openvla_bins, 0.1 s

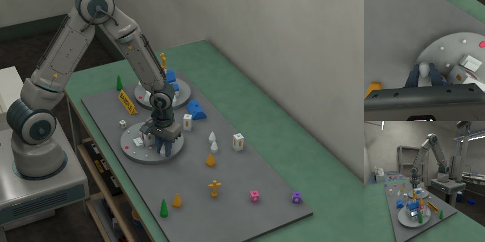R -60 100 1817, 0 79 61, -84 -33 43, 23. Base. Camera 2052, 0 -79 -61

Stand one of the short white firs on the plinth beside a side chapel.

128 127 127 128 128 128 0 128 128 128
